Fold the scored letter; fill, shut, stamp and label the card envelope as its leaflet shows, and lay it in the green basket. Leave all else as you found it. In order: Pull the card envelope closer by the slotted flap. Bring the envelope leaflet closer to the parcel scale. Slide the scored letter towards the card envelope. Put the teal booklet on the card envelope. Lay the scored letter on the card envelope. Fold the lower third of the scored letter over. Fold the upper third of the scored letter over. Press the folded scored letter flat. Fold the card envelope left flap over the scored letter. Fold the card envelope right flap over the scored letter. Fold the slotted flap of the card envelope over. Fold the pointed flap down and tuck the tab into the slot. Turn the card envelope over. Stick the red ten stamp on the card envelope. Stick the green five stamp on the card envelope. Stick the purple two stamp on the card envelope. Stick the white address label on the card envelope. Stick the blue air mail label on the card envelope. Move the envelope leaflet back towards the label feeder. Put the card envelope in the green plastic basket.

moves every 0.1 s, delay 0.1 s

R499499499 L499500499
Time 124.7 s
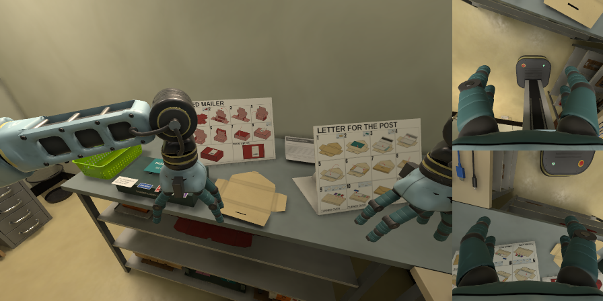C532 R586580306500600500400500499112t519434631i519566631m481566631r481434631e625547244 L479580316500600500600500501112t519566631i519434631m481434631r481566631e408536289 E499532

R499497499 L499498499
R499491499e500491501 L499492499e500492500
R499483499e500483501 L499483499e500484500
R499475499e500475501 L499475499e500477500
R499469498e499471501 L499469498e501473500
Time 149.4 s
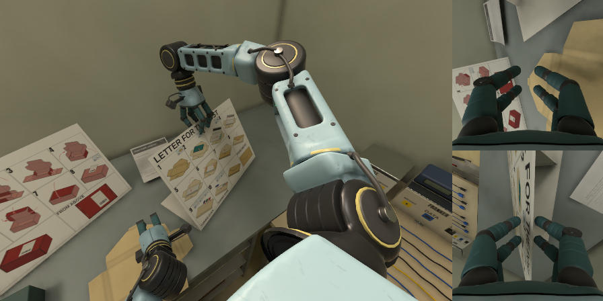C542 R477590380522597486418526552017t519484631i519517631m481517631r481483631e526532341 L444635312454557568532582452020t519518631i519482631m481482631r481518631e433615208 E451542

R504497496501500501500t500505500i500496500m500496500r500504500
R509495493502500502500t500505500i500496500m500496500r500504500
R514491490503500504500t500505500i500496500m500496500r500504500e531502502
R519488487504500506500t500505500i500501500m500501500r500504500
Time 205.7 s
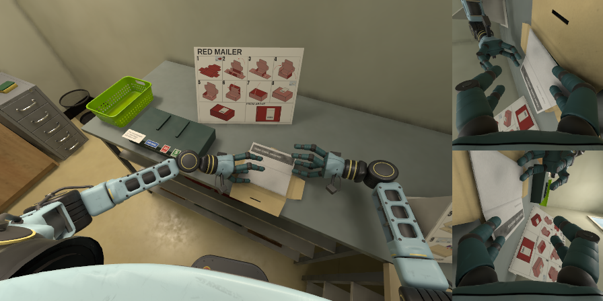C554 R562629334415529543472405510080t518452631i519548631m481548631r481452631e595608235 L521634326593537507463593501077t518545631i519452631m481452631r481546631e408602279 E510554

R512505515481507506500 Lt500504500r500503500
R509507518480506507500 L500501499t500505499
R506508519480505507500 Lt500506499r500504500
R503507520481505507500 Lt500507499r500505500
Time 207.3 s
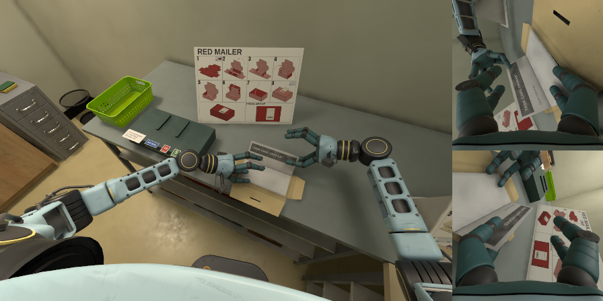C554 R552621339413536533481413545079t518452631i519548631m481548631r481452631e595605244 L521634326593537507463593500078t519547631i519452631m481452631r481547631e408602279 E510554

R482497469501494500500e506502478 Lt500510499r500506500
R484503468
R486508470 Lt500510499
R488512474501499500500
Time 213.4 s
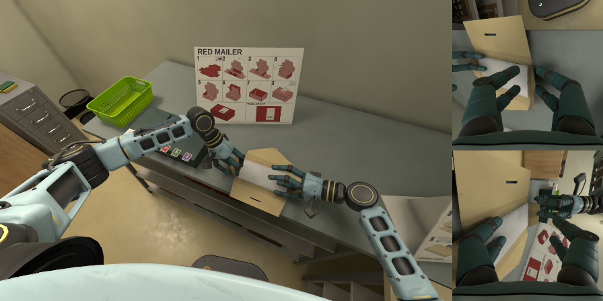C554 R540634316416538540465407514070t519456631i519542631m481542631r481457632e592609218 L505639331540590482418544537024t519520631i519480631m481480631r481520631e419586302 E510554

Rt500501500i500500501m500500501r500501500
Rt500493500i500511500m500511500r500489500
Rt500493500 Lr500501500
Rr500491499
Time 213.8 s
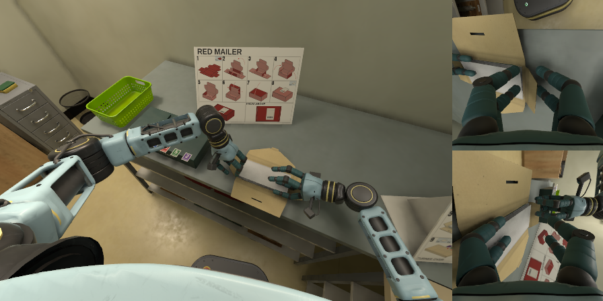C554 R540634316416537540465407513071t519456631i519543632m481543632r481458632e592609218 L505639331532594485414535538024t519520631i519480631m481480631r481520630e420585303 E510554

Rt500496499r500496499 L500500499
Rt500495499r500496499
Lt500495500i500505500m500505500r500496500
Rt500495500r500496500 L500500499502500504500
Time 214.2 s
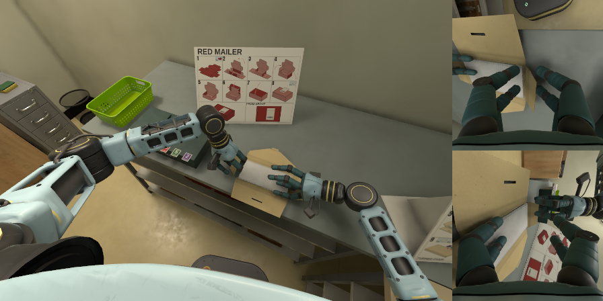C554 R540634316416537540465407513077t519454631i519547631m481548631r481454631e592609218 L506639331532594485414535538023t519520631i519480631m481480631r481521631e420585303 E510554

Rt500495500r500495500 L501501499504500507500t500495500i500505500m500505500r500496500
Rt500494500 L501502498505500510500t500495500i500505500m500505500r500496500
Rr500495499 L501502498505500511500t500495500i500505500m500505500r500496500
Rt500494499 L502502498506500515500t500495500i500505500m500505500r500496500
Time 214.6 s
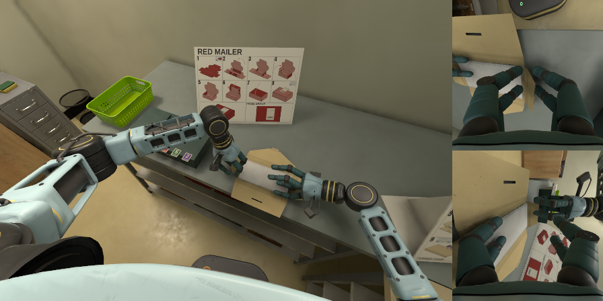C554 R540634316416537540465407513078t519453631i519548631m481548631r481454631e593609218 L506640331524597489412526539010t519513631i519487631m481486631r481516631e424584305 E510554

Rr500494499 L503502498508500518500t500495500i500505500m500505500r500495500
Rt500494499 L504503497509500520500t500495500i500505500m500505500r500501500
Rt500493499 L505504497510500521500t500495500i500505500m500505500
Rr500494499 L504505498510500521500t500498500i500502500m500503500r500499500
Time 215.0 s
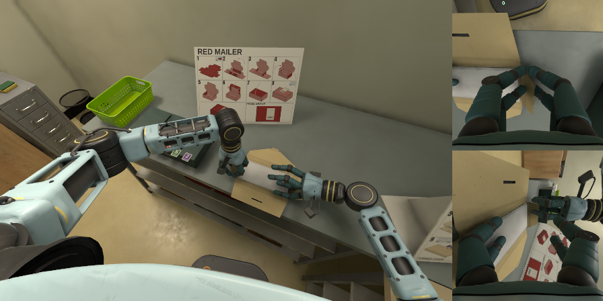C554 R540634316416537540465407513078t519453631i519548631m481548631r481453631e593609218 L506641330503600498409503541000t519507631i519492631m481492631r481514631e433582308 E510554

L503505498509500520500t500496498i500507497m500506498r500491498
Rt500493499r500493499 L502505499509500520500t500497498i500506497m500503498r500492498
L500506499509500519500
Rt500493499 L499506500509500518500
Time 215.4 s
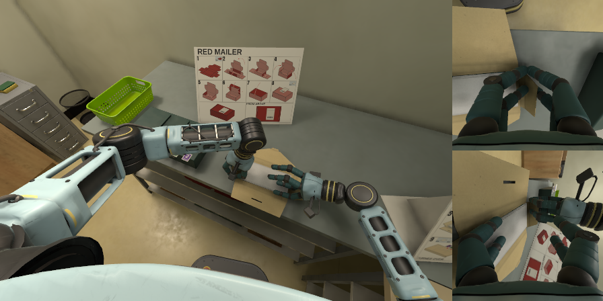C554 R540634316416537540465407513078t518453631i519548631m481548631r481453631e592609218 L507643330478597509411477540000t519506631i519493631m481494630r481512631e446581309 E510554

Rt500492499 L499505500508500516500
Rr500493499 L499502500505500511500
L498500500502500505500
L498497500497500495500
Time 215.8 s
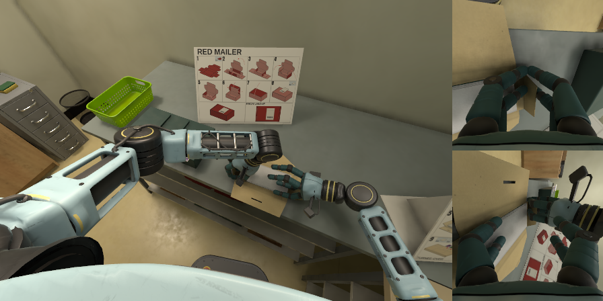C554 R540634316416537540466407513078t518453631i519548631m481548631r481453631e592609218 L506644330462591517417459537000t519506631i519494631m481493630r481511631e453581309 E510554

Rr500492499 L497493500494500488500t500498499i500504498
L497493500495500488500
Rt500492499 L498496500
hold
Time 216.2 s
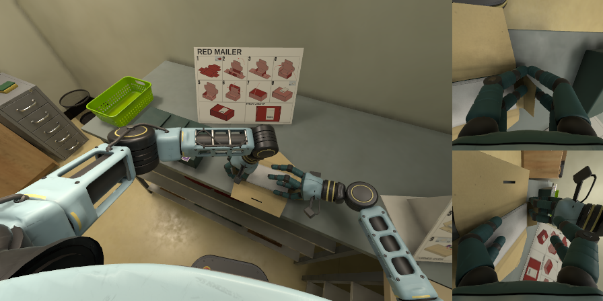C554 R540634316416537540465407513079t518452631i519548631m481548631r481452631e592609218 L506643330472595513413469539000t519506631i519493631m481492631r481510630e447581309 E510554

hold
Rt500492499
hold
Rr500492499 L499499500499500498500t500498499i500503498
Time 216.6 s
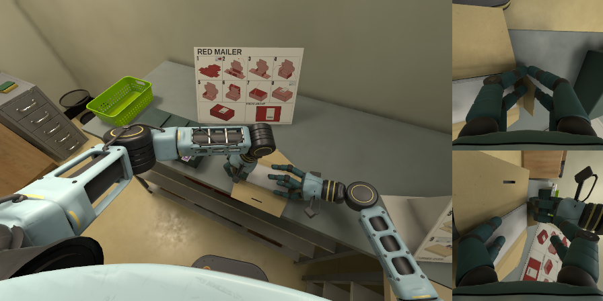C554 R540634316416537540465407513079t518452631i519548631m481548631r481452631e592609218 L506643330473596512413470539000t519506631i519493631m481492631r481510630e446581309 E510554

L500497500496500493500t500502500i500499499m500501499r500501500
Rt500491498 L500494500493499486500t500509500i500491500m500494500r500506500
L500492499492499481500t500514500i500487500m500488500r500509500
L501490499491500479500i500488501r500508501e468501498
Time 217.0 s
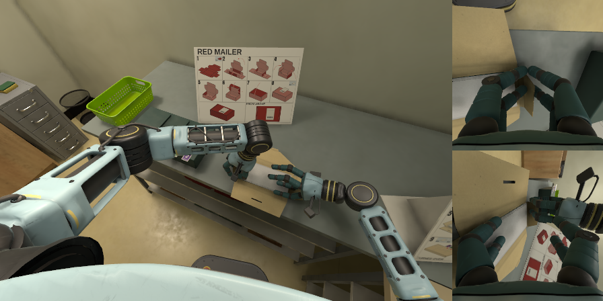C554 R540634316416537540465407513079t518452631i519548631m481548631r481452631e592609218 L507641330483598507410482540007t519512631i519489631m481490631r481513630e440581309 E510554

L504490497491500479500e471501497
L507489496491500479500t500501500i500497500
L509490495491500479500r500501500
L510491496490500479500
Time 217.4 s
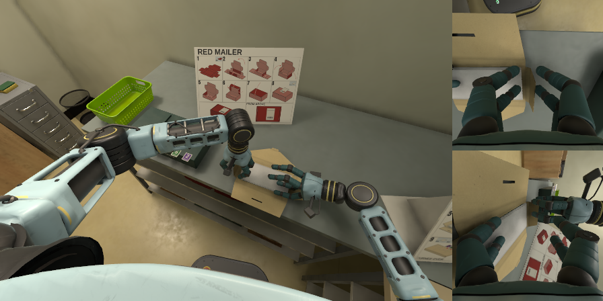C554 R540634316416537540465407513080t518452631i519548631m481548631r481452631e593609218 L509638329508600497409509540024t519520631i519480631m481480631r481520631e431582308 E510554

Rt501492499 L511494495490500479500
L512496495490500479500
L511499494491500479500
L511501494491500479500
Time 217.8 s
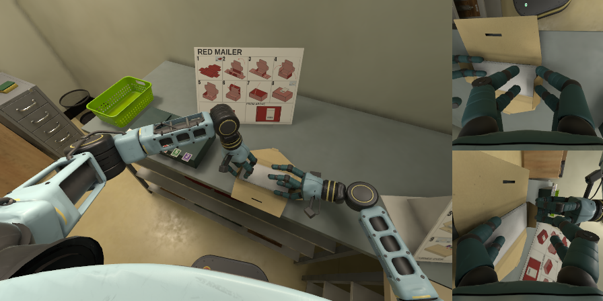C554 R540634316416537540465407513080t519452631i519548631m481548631r481452631e593609218 L514636327533593485415536538024t519520631i519480631m481480631r481521631e425586304 E510554

L508505496491500479500
L506508497491500480500
L504510498494500485500
L502511499497499491500
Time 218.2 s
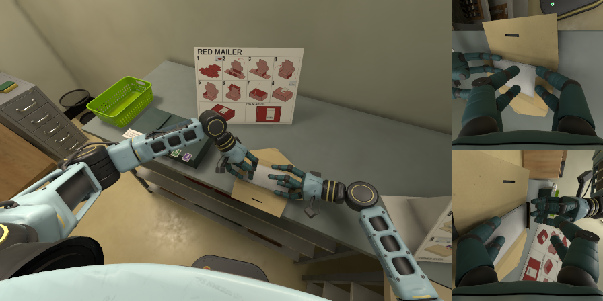C554 R540634316416537540465407513080t519452631i519548631m481548631r481452631e593609218 L517637326554580475427560533024t519520631i519480631m481480631r481520631e422591299 E510554

R498499500t500493500 L501511499499500496500
R497495500 L500511499
R495490501r500494500
R494487501
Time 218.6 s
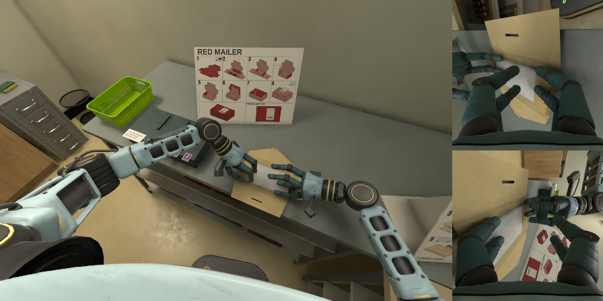C554 R540633316416538540465407514083t519448631i519548631m481548631r481448631e593609219 L518641325559577474430564531024t519520631i519480631m481480631r481517630e422593298 E510554

R495489501t500500499r500502500 Lr500504501
R498493500t500505500r500506500 L500501499r500505501
Rt500506500 Lr500506501
Lr500507502
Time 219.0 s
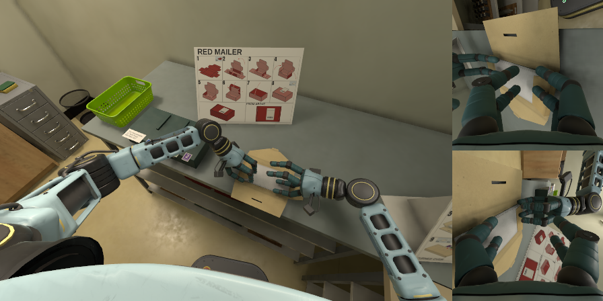C554 R538630317416537540465407514083t519448631i519548631m481548631r481449631e593609219 L518641325559577474430564532024t519520631i519480631m481480631r481516630e422593298 E510554

Lr500508502
hold
Lr500509502
Lr500510503
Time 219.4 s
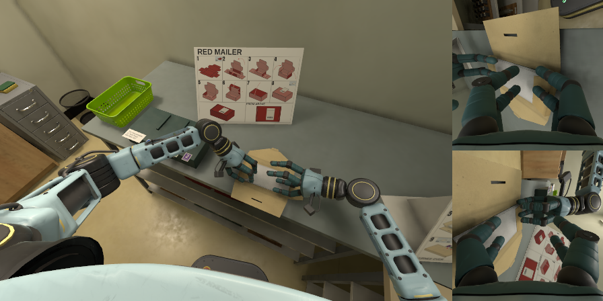C554 R538630317416537540465407514080t519451631i519548631m481548631r481451631e593609219 L518641325559577474430564532024t519520631i519480631m481480631r481517630e422593298 E510554

hold
Lr500511503
Lr500511503
Lr500512503
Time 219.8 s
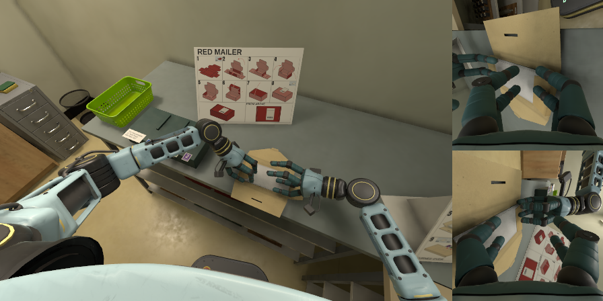C554 R538630317416537540465407514080t519451631i519548631m481548631r481451631e593609219 L518641325559577474430564532024t519520631i519480631m481480631r481517630e422593298 E510554

hold
Lr500513503
hold
Lr500514503
hold
Lr500515503
hold
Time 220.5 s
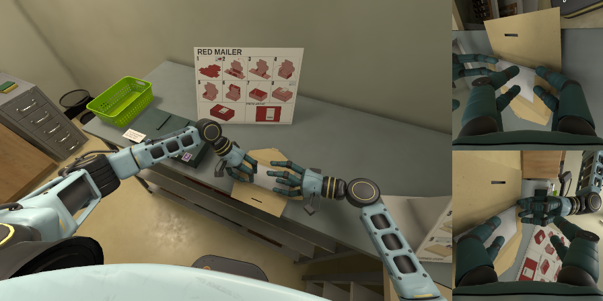C554 R538630317416537540465407514080t519451631i519548631m481548631r481451631e593609219 L518641325559577474430564532024t519520631i519480631m481480631r481518630e422593298 E510554

Lr500516503
hold
hold
Lr500517503
hold
hold
Lr500518503
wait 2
Lr500519503
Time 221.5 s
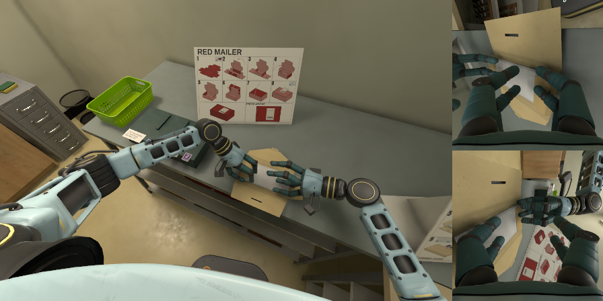C554 R538630317416537540465407513080t519451631i519548631m481548631r481451631e593609219 L518641325559577474430564532024t519520631i519480631m481480631r481519631e422593298 E510554

hold
hold
Lr500520503
hold
hold
hold
Lr500520502
Lr500521502
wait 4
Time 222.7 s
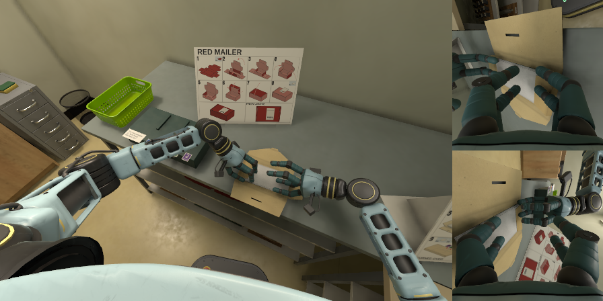C554 R538630317416537540465407513080t519451631i519548631m481548631r481451631e593609219 L518641325559577474430564532024t519520631i519480631m481480631r481520631e422593298 E510554

hold
hold
hold
Lr500521503
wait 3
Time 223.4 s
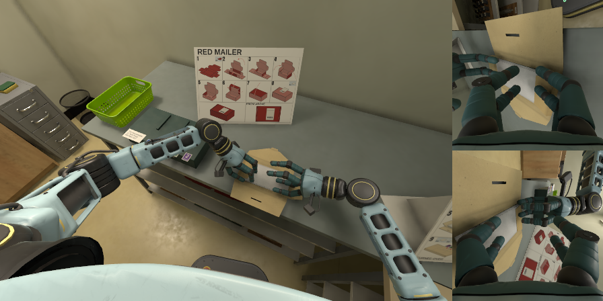C554 R538630317416537540465407513080t519451631i519548631m481548631r481451631e593609219 L518641325559577474430564532024t519520631i519480631m481480631r481520631e422593298 E510554

hold
hold
hold
hold
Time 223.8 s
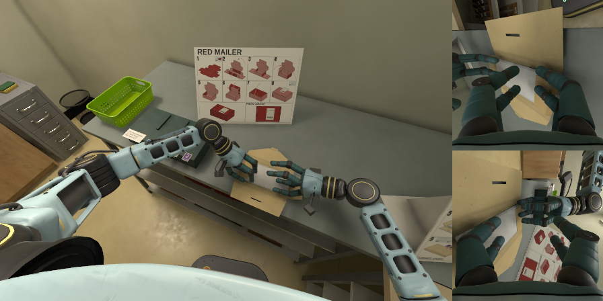C554 R538630317416537540465407513080t519451631i519548631m481548631r481451631e593609219 L518641325559577474430564532024t519520631i519480631m481480631r481520631e422593298 E510554

hold
hold
hold
hold
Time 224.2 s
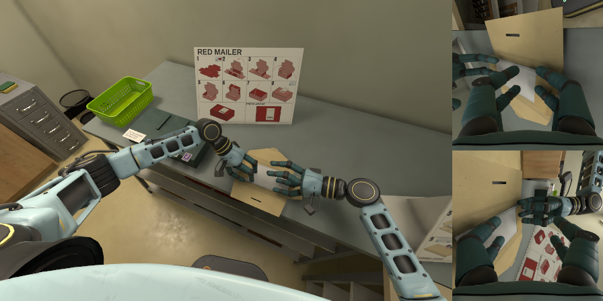C554 R538630317416537540465407513080t519451631i519548631m481548631r481451631e593609219 L518641325559577474430564532024t519520631i519480631m481480631r481520631e422593298 E510554

hold
hold
hold
hold
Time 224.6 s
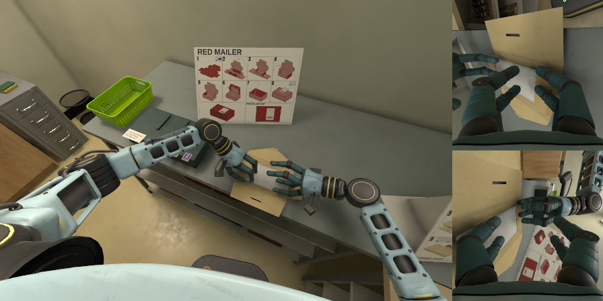C554 R538630317416537540465407513080t519451631i519548631m481548631r481451631e593609219 L518641325559577474430564532024t519520631i519480631m481480631r481520631e422593298 E510554

hold
R514500503499499497500t500506501i500495500m500496500r500506501
R529501506497499495500t500513501i500488500m500489500r500513501 Lr500521503
R543504509496500493500t500512500i500488500m500489500r500512500
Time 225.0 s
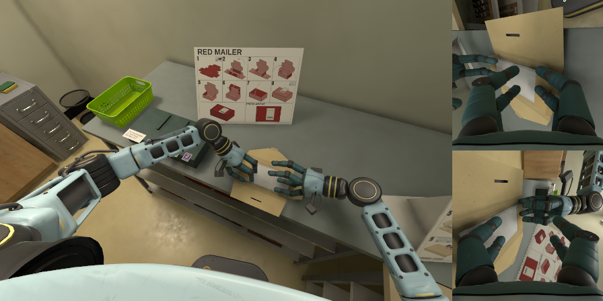C554 R543630318417540539463408514070t519457631i519543631m481544631r481456631e595608221 L518641325559577474430564532024t519520631i519480631m481480631r481520631e422593298 E510554

R548508509495500492500t500511500i500488500m500489500r500511500
R551511509495500491500t500512500i500488500m500489500r500511500
R552512509495500491500t500512500i500488500m500488500r500512500
R551512509495500491500t500512500i500488500m500488500r500512500
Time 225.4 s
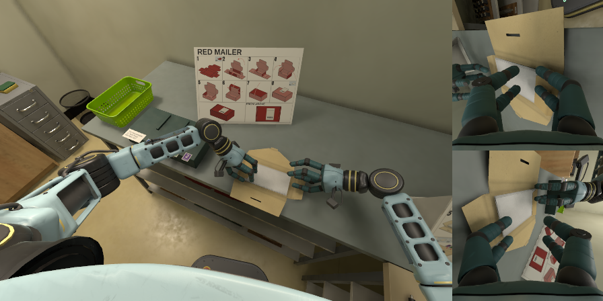C554 R560634321421550536454413520040t519473632i519529631m481531632r481470632e601604225 L518641325559577474430564532024t519520631i519480631m481480631r481520631e421593298 E510554

R548512509495500492500t500506500i500494500m500493500r500506500
R533514506t500504500i500495500m500494500r500506500
R516517503t500503499i500496499m500495499r500505499
R502517501t500507498i500490497m500490497r500510497
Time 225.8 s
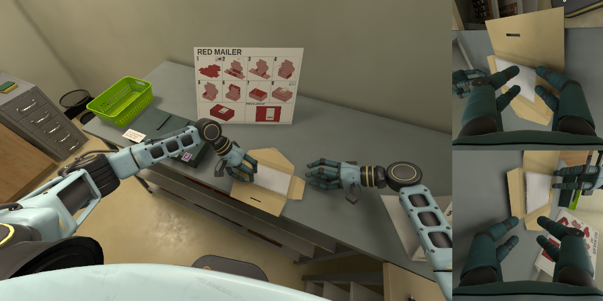C554 R573639323424556533449417523025t519480631i519521631m481522631r481478631e603601230 L518641325559577474430564532024t519520631i519480631m481480631r481520631e421593298 E510554

R497514501t500500499i500499500m500498500r500502500
R494508502500501499500t500498501
R492503503t500497501
R491500503
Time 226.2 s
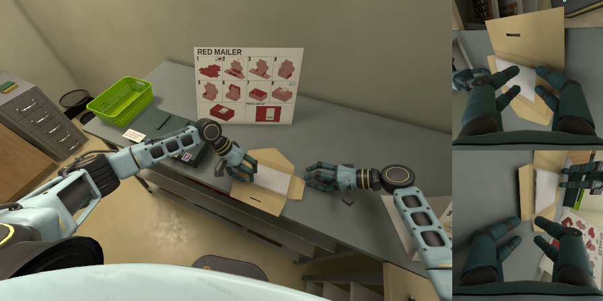C554 R572642324425557534448418524022t519481631i519519631m481519631r481481631e602602230 L518641325559577474430564532024t519520631i519480631m481480631r481520631e421593298 E510554

R491499503m500501500
R492497503t500499500r500499500 Lr500520502
R494495502
R495492502
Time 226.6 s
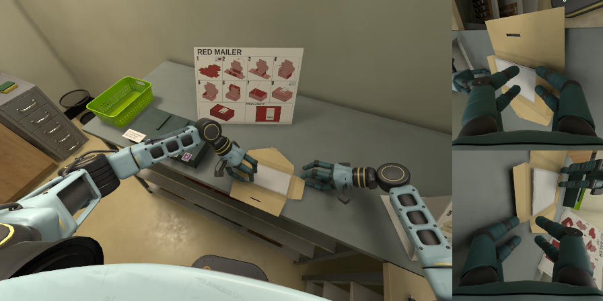C554 R570642325425557534448418524024t519479631i519520631m481520631r481480631e602603231 L518641325559577474430564532024t519520631i519480631m481480631r481521631e421593298 E510554

R495491501
R494489502500500500500
R494489502 Lr500519503
R493489502
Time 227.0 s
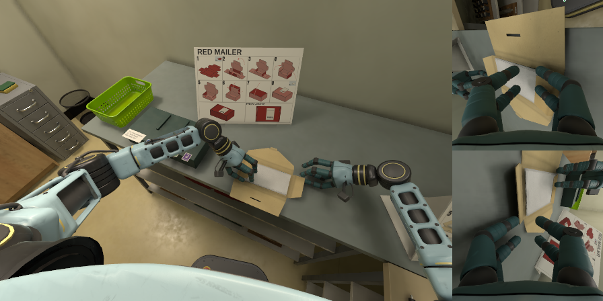C554 R569638326425557534448418524024t519479631i519520631m481520631r481480631e602602231 L518641325559577474430564532024t519520631i519480631m481480631r481521631e421593298 E510554

R492489503500500499500
R491491503498500496500
R490494504496500491500
R490499504494500487500
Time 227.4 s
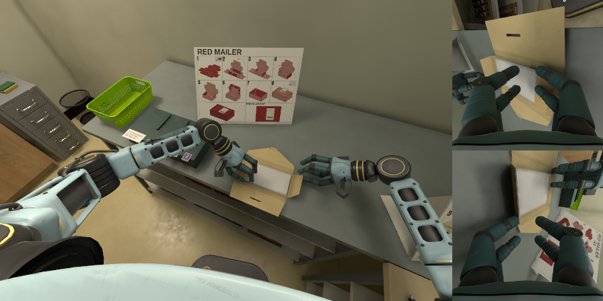C554 R566635327428562533444421525024t519479631i519520631m481520631r481480631e603601232 L518641325559577474430564532024t519520631i519480631m481480631r481521631e421593298 E510554

R491503503493500484500t500501501 Lr500519503
R494505502492500482500
R496505501491500481500
R497505501491500480500t500501500
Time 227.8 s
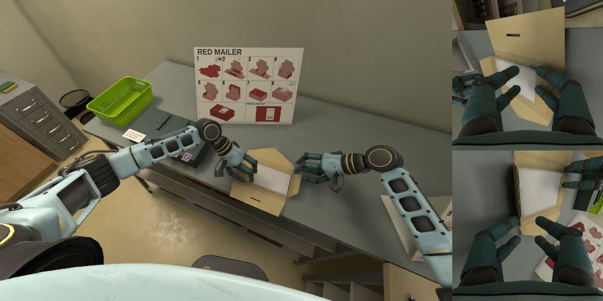C554 R564637327443578526429437532024t519480632i519520631m481520631r481480631e605599238 L518641325559577474430564532024t519520631i519480631m481480631r481520631e421593298 E510554

R498504501491500480500
R498504501492500480500t500501499
R498503500492500482500 Lr500518502
R498502500494500487500
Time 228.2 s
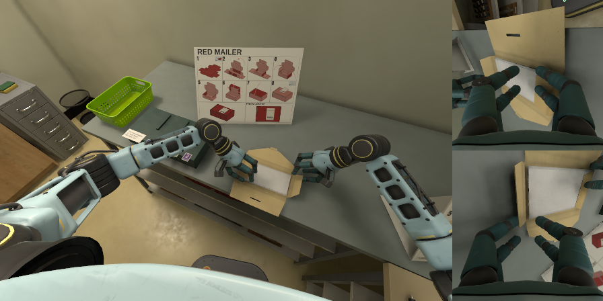C554 R564639328463591517417459538023t519481631i519520631m481520631r481480631e604597245 L518641325559577474430564532024t519520631i519480631m481480631r481520631e421593298 E510554

hold
hold
Lr500519503
Rt500499500
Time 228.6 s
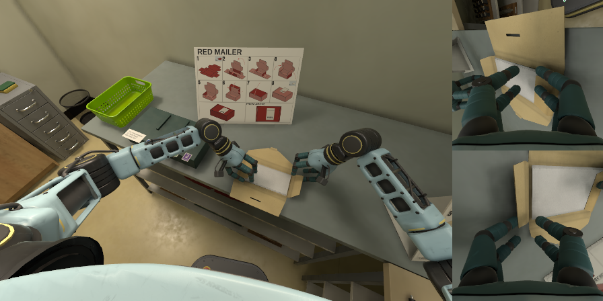C554 R564640328468594514415465539023t519481631i519520631m481520631r481480631e604597247 L518641325559577474430564532024t519520631i519480631m481480631r481520631e421593298 E510554

hold
hold
hold
R498499500 Lr500518503
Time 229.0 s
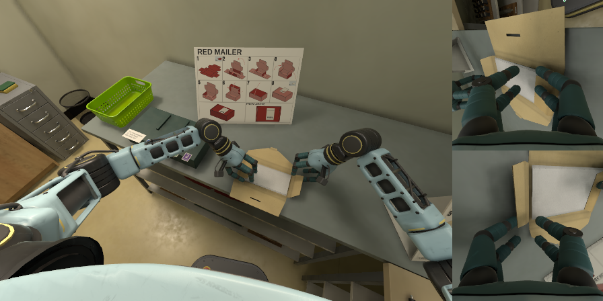C554 R564640328468594514415465539024t519479631i519520631m481520631r481480631e604597247 L518641325559577474430564532024t519520631i519480631m481480631r481520631e421593298 E510554

hold
hold
Rt500501500
hold
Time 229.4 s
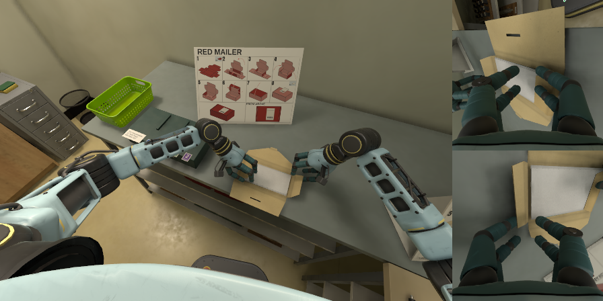C554 R564639328468594514415465539024t519479631i519520631m481520631r481480631e604597247 L518641325559577474430564532024t519520631i519480631m481480631r481520631e421593298 E510554

hold
hold
R500501500499500496500t500506500i500495500m500495500r500505500
R500502500497500492500
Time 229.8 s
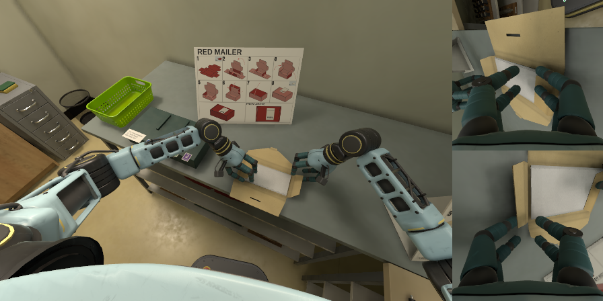C554 R564640328469594514414466539022t519481631i519519631m481519631r481481631e604597248 L518641325559577474430564532024t519520631i519480631m481480631r481520631e421593298 E510554

R499502500496500490500t500500499i500495500m500495500r500505500
R499502501495500488500t500497500i500495500m500495500r500505500
R497502501493500485500t500497500i500495500m500495500r500505500
R496502501492500482500i500495500m500495500r500505500
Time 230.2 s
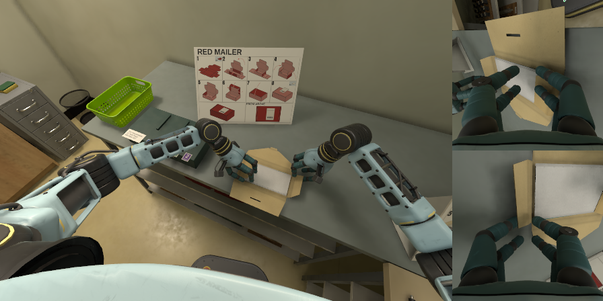C554 R564641328482598508411481540015t519481631i519513631m481513631r481487631e601596253 L518641325559577474430564532024t519520631i519480631m481480631r481520631e421593298 E510554

R495502501491500480500i500495500m500495500r500505500
R496504501491500479500i500495500m500495500r500505500
R496505501491500480500i500495500m500495500r500505500
R496505501491500480500t500502499i500498499m500498499r500502499
